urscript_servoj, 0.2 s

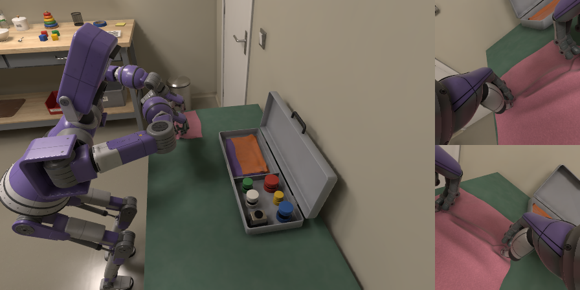R joints 127 -14 -93 91 -125 96 -77, 453 210 825, 0 0 -100, 100 0 0, 10, tips 15 34 124, 24 58 125, 6 59 125, -10 40 65. L joints 126 98 -94 125 68 -54 35, 455 382 815, 0 0 -100, -100 0 0, 0, tips 16 -41 123, 23 -53 125, 6 -54 124, -10 -43 56. Torso joints 262. Base. Camera 456 -856 1613, 13 76 -64, 99 -17 0
servoj([2.2208, -0.2373, -1.6155, 1.5824, -2.1842, 1.6795, -1.3413]) # right
rq_move(229) # right
set_thumb([0.015, 0.034, 0.124]) # right
set_index([0.024, 0.058, 0.125]) # right
set_middle([0.006, 0.059, 0.125]) # right
set_ring([-0.010, 0.040, 0.065]) # right
servoj([2.1967, 1.7035, -1.6365, 2.1852, 1.1785, -0.9463, 0.6075]) # left
rq_move(255) # left
set_thumb([0.016, -0.041, 0.123]) # left
set_index([0.023, -0.053, 0.125]) # left
set_middle([0.006, -0.054, 0.124]) # left
set_ring([-0.010, -0.043, 0.056]) # left
set_torso([0.262])
set_base([0.000, 0.000, 0.0000])

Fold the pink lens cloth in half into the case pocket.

servoj([2.2221, -0.2411, -1.6146, 1.5769, -2.1831, 1.6797, -1.3438]) # right
rq_move(217) # right
set_thumb([0.015, 0.032, 0.124]) # right
set_index([0.024, 0.061, 0.125]) # right
set_middle([0.006, 0.061, 0.126]) # right
set_ring([-0.010, 0.040, 0.066]) # right
servoj([2.1917, 1.7035, -1.6437, 2.1829, 1.1740, -0.9410, 0.6072]) # left
set_thumb([0.016, -0.047, 0.121]) # left
set_index([0.022, -0.048, 0.123]) # left
set_middle([0.006, -0.051, 0.123]) # left
set_ring([-0.010, -0.043, 0.057]) # left
set_base([0.000, 0.000, -0.0001])
